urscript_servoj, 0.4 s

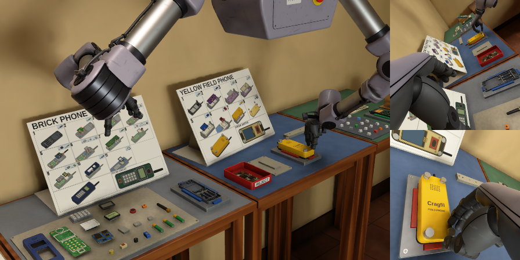R joints -42 19 91 -31 -26 74, 188 -430 60, -1 -1 -100, 85 -53 0, 18, tips 15 31 124, 22 63 125, 5 63 125, -12 41 61, -27 39 55. L joints -18 53 125 90 -68 -58, 319 281 289, 0 -17 -98, -18 97 -17, 96, tips 15 12 123, 26 -105 124, 5 -106 125, -16 -106 122, -40 -102 103. Torso joints 731. Base. Camera -832 924 767, 73 -58 -36, -63 -78 -3
servoj([-0.7306, 0.3371, 1.5933, -0.5394, -0.4509, 1.2843]) # right
rq_move(208) # right
set_thumb([0.015, 0.031, 0.124]) # right
set_index([0.022, 0.063, 0.125]) # right
set_middle([0.005, 0.063, 0.125]) # right
set_ring([-0.012, 0.041, 0.061]) # right
set_little([-0.027, 0.039, 0.055]) # right
servoj([-0.3097, 0.9313, 2.1795, 1.5663, -1.1899, -1.0164]) # left
rq_move(0) # left
set_thumb([0.015, 0.012, 0.123]) # left
set_index([0.026, -0.105, 0.124]) # left
set_middle([0.005, -0.106, 0.125]) # left
set_ring([-0.016, -0.106, 0.122]) # left
set_little([-0.040, -0.102, 0.103]) # left
set_torso([0.731])
set_base([0.000, 0.000, 0.0000])

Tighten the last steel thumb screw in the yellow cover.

servoj([-0.7649, 0.4589, 1.6507, 0.1271, -0.2506, 0.3810]) # right
rq_move(209) # right
set_ring([-0.011, 0.040, 0.066]) # right
set_little([-0.027, 0.038, 0.059]) # right
servoj([-0.3092, 0.9302, 2.1801, 1.5644, -1.1905, -1.0158]) # left
